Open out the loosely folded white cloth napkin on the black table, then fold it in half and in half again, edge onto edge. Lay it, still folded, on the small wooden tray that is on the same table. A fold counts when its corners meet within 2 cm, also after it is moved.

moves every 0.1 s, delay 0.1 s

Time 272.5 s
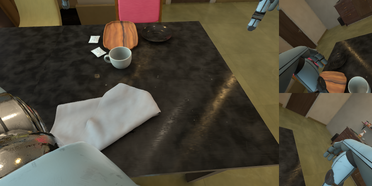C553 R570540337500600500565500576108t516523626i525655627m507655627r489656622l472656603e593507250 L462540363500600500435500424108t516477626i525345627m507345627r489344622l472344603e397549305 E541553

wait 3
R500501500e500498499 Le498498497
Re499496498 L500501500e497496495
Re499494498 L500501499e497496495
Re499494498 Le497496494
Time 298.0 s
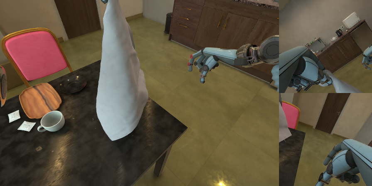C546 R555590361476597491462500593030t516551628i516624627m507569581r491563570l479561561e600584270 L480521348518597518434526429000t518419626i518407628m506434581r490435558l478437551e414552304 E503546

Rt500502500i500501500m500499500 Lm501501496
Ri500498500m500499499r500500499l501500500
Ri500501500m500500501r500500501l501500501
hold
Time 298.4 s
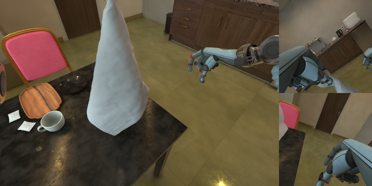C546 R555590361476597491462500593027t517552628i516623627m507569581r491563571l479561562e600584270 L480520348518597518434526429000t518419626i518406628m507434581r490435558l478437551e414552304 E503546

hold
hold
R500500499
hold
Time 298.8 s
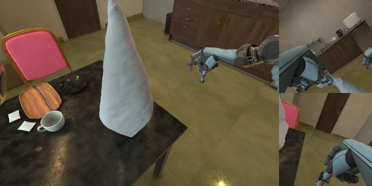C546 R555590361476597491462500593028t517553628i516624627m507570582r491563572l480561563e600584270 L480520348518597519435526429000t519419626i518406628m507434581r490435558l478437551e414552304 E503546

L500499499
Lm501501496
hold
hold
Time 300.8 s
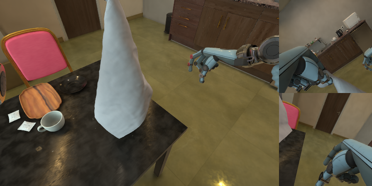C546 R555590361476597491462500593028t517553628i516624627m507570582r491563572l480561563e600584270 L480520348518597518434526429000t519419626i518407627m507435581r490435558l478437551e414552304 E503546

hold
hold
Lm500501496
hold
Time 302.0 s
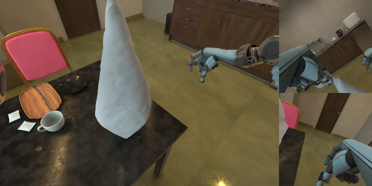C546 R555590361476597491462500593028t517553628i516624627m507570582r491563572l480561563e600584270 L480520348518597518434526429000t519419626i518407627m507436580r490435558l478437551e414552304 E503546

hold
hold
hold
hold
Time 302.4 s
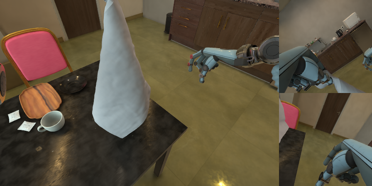C546 R555590361476597491462500593028t517553628i516624627m507570582r491563572l480561563e600584270 L480520348518597518434526429000t519419626i518407627m507436580r490435558l478437551e414552304 E503546

hold
Lm500501496
hold
hold
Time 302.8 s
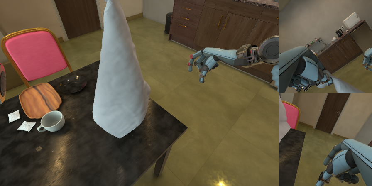C546 R555590361476597491462500593028t517553628i516624627m507570582r491563572l480561563e600584270 L480520348518597518434526429000t519419626i518407627m507436580r490435558l478437551e414552304 E503546

Lm501501496
hold
Lm501501496
hold
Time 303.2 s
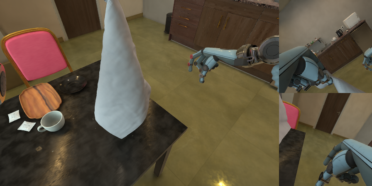C546 R555590361476597491462500593028t517553628i516624627m507570582r491563572l480561563e600584270 L480520348518597518434526429000t519419626i518407627m507436579r490435558l478437551e414552304 E503546

hold
Lm501501496
hold
hold
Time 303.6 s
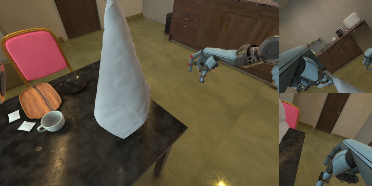C546 R555590361476597491462500593028t517553628i516624627m507570582r491563572l480561563e600584270 L480520348518597518434526429000t519419626i518407627m507437579r490435558l478437551e414552304 E503546

hold
Lm501501495
hold
hold
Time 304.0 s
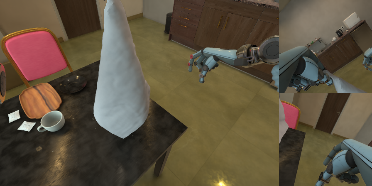C546 R555590361476597491462500593028t517553628i516624627m507570582r491563572l480561563e600584270 L480520348518597518434526429000t519420626i518407627m507437579r490435558l478437551e414552304 E503546

hold
hold
hold
hold
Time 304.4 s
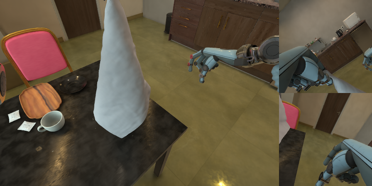C546 R555590361476597491462500593028t517553628i516624627m507570582r491563572l480561563e600584270 L480520348518597518434526429000t519420626i518407627m507437578r490435558l478437551e414552304 E503546

hold
L500500500500502500500
L500500500500504500500
L499500500500506500500
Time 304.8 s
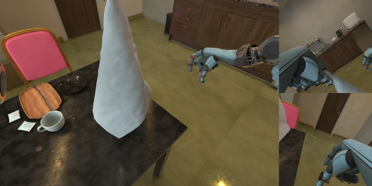C546 R555590361476597491462500593028t517553628i516624627m507570582r491563572l480561563e600584270 L480520348518597518434526430000t519420626i518407627m507438578r490435558l478437551e414552305 E503546

L499499500500506500500
L500499499500507500500
L500499499501508500500
L500500500500509500500
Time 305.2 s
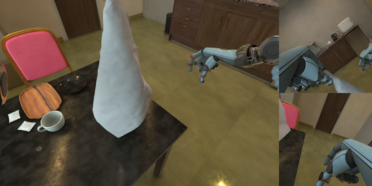C546 R555590361476597491462500593028t517553628i516624627m507570582r491563572l480561563e600584270 L480520348520597516426526438000t519420626i518407627m507438578r490435558l478437551e414553305 E503546

L500500500500509500500
L499500500500509500500
L499500500500509500500
L500499500500509500500
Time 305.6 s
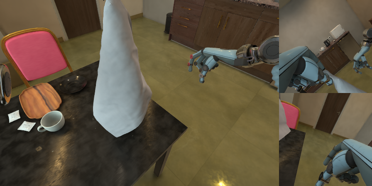C546 R555590361476597491462500593028t517553628i516624627m507570582r491563572l480561563e600584270 L480520348522597514419526447000t519420626i518407627m507438578r490435558l478437551e415553305 E503546

L500499500500509500500
L500500500500509500500
L500500499500509500500
L499499500500509500500
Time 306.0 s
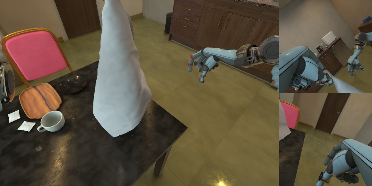C546 R555590361476597491462500593028t517553628i516624627m507570582r491563572l480561563e600584270 L480520348524597510412526460000t520420626i518407627m507438577r490435558l478437551e417553306 E503546

L499499500500509500500
L500500500500510500500
L500500500500510500500e498493500
L500500500500509500500
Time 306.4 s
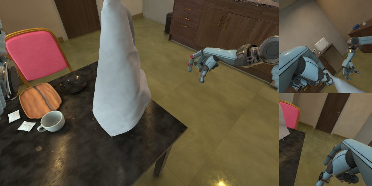C546 R555590361476597491462500593028t517553628i516624627m507570582r491563572l480561563e600584270 L480520348525597507407526473000t519420626i518407627m507438577r490435558l478437551e419551308 E503546

L499499499500508500500
L500500500500509500500m501500496e502493502
L501500500500509500500
L500499500500507500500e500492501
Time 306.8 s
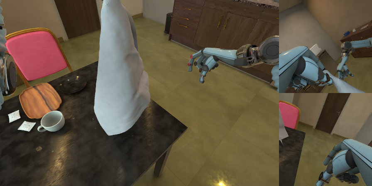C546 R555590361476597491462500593028t517553628i516624627m507570582r491563572l480561563e600584270 L480520348526597503404526488000t519420626i518407627m507438577r490435558l478437551e420547308 E503546

L500500500500506500500
L499499500500506500500e499492500
L500499500500505500500
L500500499500504500500e498494500
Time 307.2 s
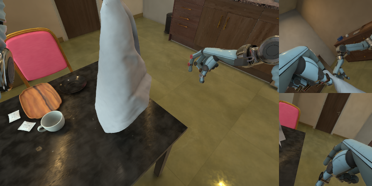C546 R555590361476597491462500593028t517553628i516624627m507570582r491563572l480561563e600584270 L480520348526597500404526498000t519420626i518407627m507438577r490435558l478437551e420544308 E503546

L500500499500503500500e498495500
Le498496500
hold
hold
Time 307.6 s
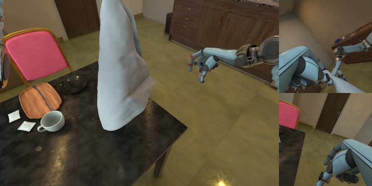C546 R555590361476597491462500593028t517553628i516624627m507570582r491563572l480561563e600584270 L480520348526597499404526501000t519420626i518407627m507438577r490435558l478437551e419542308 E503546

hold
hold
hold
hold
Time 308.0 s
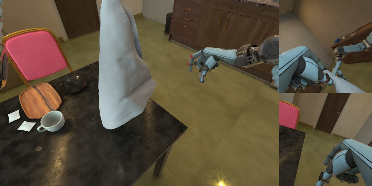C546 R555590361476597491462500593028t517553628i516624627m507570582r491563572l480561563e600584270 L480520348526597499404526501000t519420626i518407627m507438577r490435558l478437551e419542308 E503546

hold
hold
hold
hold
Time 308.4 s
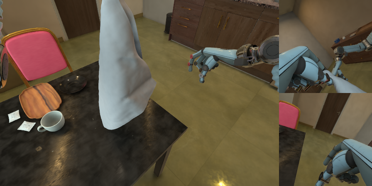C546 R555590361476597491462500593028t517553628i516624627m507570582r491563572l480561563e600584270 L480520348526596499404526501000t519420626i518407627m507438577r490435558l478437551e419542308 E503546

hold
hold
hold
hold
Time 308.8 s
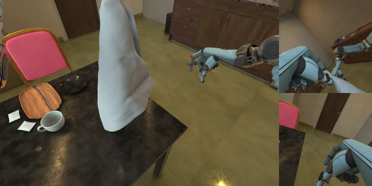C546 R555590361476597491462500593028t517553628i516624627m507570582r491563572l480561563e600584270 L480520348526596499404526501000t519420626i518407627m507438576r490435558l478437551e419542308 E503546

hold
hold
hold
hold
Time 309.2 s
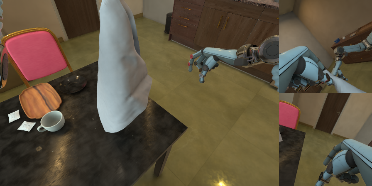C546 R555590361476597491462500593028t517553628i516624627m507570582r491563572l480561563e600584270 L480520348526596499404526501000t519420626i518407627m507438576r490435558l478437551e419542308 E503546

hold
hold
hold
hold
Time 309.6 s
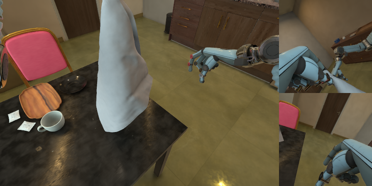C546 R555590361476597491462500593028t517553628i516624627m507570582r491563572l480561563e600584270 L480520348526597499404526501000t520420626i518407627m507438576r490435558l478437551e419542308 E503546

hold
hold
hold
hold
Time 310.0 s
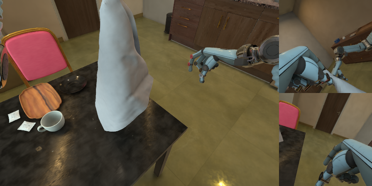C546 R555590361476597491462500593028t517553628i516624627m507570582r491563572l480561563e600584270 L480520348526596499404526501000t520420626i518407627m507438576r490435558l478437551e419542308 E503546

hold
hold
hold
Lm501499497
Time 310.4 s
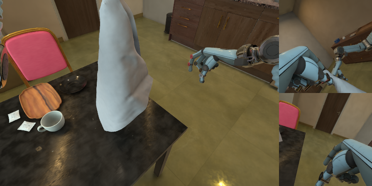C546 R555590361476597491462500593028t517553628i516624627m507570582r491563572l480561563e600584270 L480520348526597499404526501000t520420626i518407627m507438576r490435558l478437551e419542308 E503546

hold
hold
Lt498479490
hold
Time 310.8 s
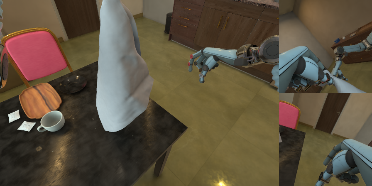C546 R555590361476597491462500593028t517553628i516624627m507570582r491563572l480561563e600584270 L480520348526597499404526501000t520419626i518407627m507438575r490435558l478437551e419542308 E503546

hold
Lm501499497
hold
hold
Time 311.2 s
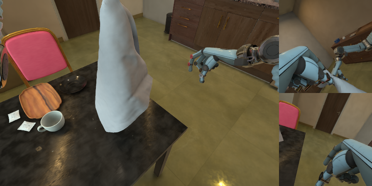C546 R555590361476597491462500593028t517553628i516624627m507570582r491563572l480561563e600584270 L480520348526596499404526501000t520419626i518407627m507438575r490435558l478437551e419542308 E503546

hold
hold
hold
hold
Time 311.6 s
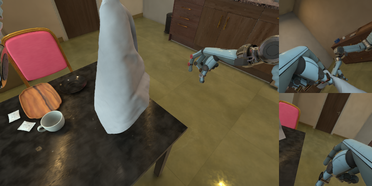C546 R555590361476597491462500593028t517553628i516624627m507570582r491563572l480561563e600584270 L480520348526596499404526501000t520419626i518407627m507438575r490435558l478437551e419542308 E503546

hold
hold
hold
hold
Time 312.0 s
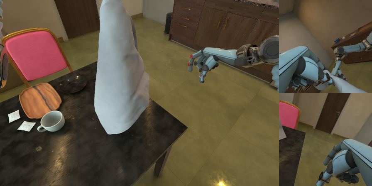C546 R555590361476597491462500593028t517553628i516624627m507570582r491563572l480561563e600584270 L480520348526597499404526501000t520419626i518406628m507437574r490435558l478437551e419542308 E503546

hold
Lm501499497
hold
hold
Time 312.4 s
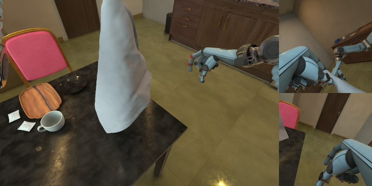C546 R555590361476597491462500593028t517553628i516624627m507570582r491563572l480561563e600584270 L480520348526596499404526501000t520419626i518407628m507437574r490435558l478437551e419542308 E503546

hold
hold
hold
hold
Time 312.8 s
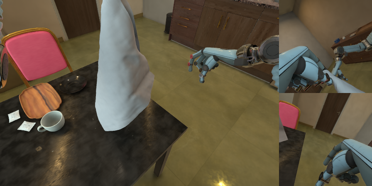C546 R555590361476597491462500593028t517553628i516624627m507570582r491563572l480561563e600584270 L480520348526596499404526501000t518420626i518406628m506437574r490435558l478437551e419542308 E503546

hold
hold
hold
hold
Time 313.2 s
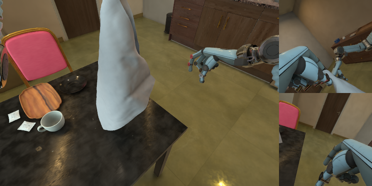C546 R555590361476597491462500593028t517553628i516624627m507570582r491563572l480561563e600584270 L480520348526596499404526501000t518420626i518407627m506437574r490435558l478437551e419542308 E503546

hold
hold
hold
hold
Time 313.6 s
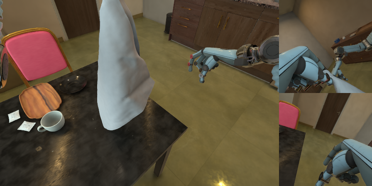C546 R555590361476597491462500593028t517553628i516624627m507570582r491563572l480561563e600584270 L480520348526597499404526501000t519420626i518407627m506437574r490435558l478437551e419542308 E503546

hold
R498500500
R488501500499501500500
R477502499499503501500i500501500
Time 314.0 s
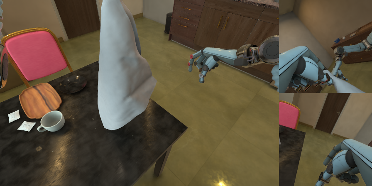C546 R554590361476597491462500593028t517553628i516624627m507570582r491563572l480561563e600584270 L480520348526596499404526501000t519420626i518407627m506437574r490435558l478437551e419542308 E503546

R466503499500504502500
R459505499500505502500t499499500i500502500
R457505499499505502500
R458504499499505502500
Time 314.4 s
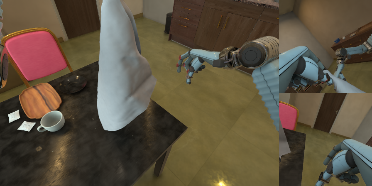C546 R540591361473596491468500595028t517553628i516625628m507570582r491563572l480561563e595587273 L480520348526597499403526501000t519420626i518407627m506437574r490435558l478437551e419542308 E503546

R466503499500504502500
R476502499500503501500
R488501500
hold
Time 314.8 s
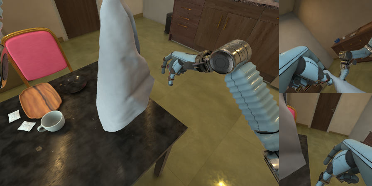C546 R525593361471595492474500597030t516552628i516626627m507569582r491563572l480561563e587590277 L480520348526596499404526501000t519420626i518407627m506437573r490435558l478437551e419542308 E503546

hold
hold
hold
hold
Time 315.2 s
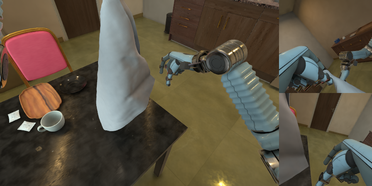C546 R524593361471595492474500597030t516552628i516626627m507569582r491563572l480561563e586591278 L480520348526596499404526501000t520420626i518407627m507437573r490435558l478437551e419542308 E503546

hold
Lm501499498
hold
hold
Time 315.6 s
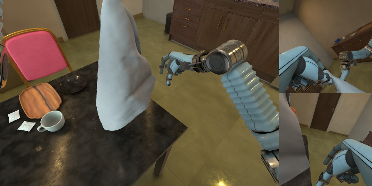C546 R524593361471595492474500597030t516552628i516626627m507569582r491563572l480561563e586591277 L480520348526596499404526501000t520419626i518407628m506437573r490435558l478437551e419542308 E503546

hold
hold
hold
hold
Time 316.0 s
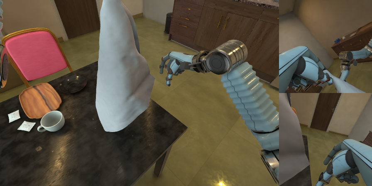C546 R524593361471595492474500597030t516552628i516626627m507569582r491563572l480561563e586591277 L480520348526596499404526501000t520419626i518407627m506437573r490435558l478437551e419542308 E503546

hold
hold
hold
hold
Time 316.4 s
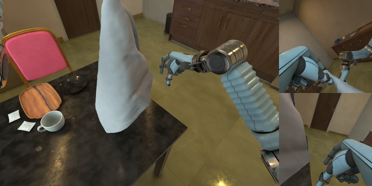C546 R525593361471595492474500597030t516552628i516626627m507569582r491563572l480561563e586591277 L480520348526596499404526501000t520419626i518407627m506437573r490435558l478437551e419542308 E503546

hold
hold
hold
hold
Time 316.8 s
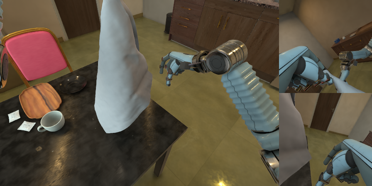C546 R524593361471595492474500597030t516552628i516626627m507569582r491563572l480561563e586591277 L480520348526596499404526501000t520419626i518407627m506437573r490435558l478437551e419542308 E503546

hold
hold
hold
hold
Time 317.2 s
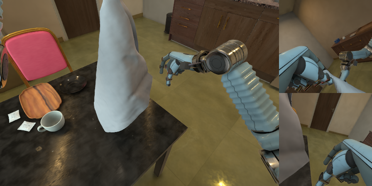C546 R524593361471595492474500597030t516552628i516626627m507569582r491563572l480561563e586591277 L480520348526596499404526501000t520419626i518407627m506437573r490435558l478437551e419542308 E503546

hold
hold
hold
hold
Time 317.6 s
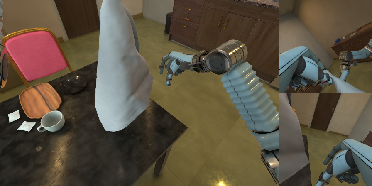C546 R524593361471595492474500597030t516552628i516626627m507569582r491563572l480561563e586591277 L480520348526596499404526501000t520419626i518407627m506437573r490435558l478437551e419542308 E503546

hold
hold
hold
hold
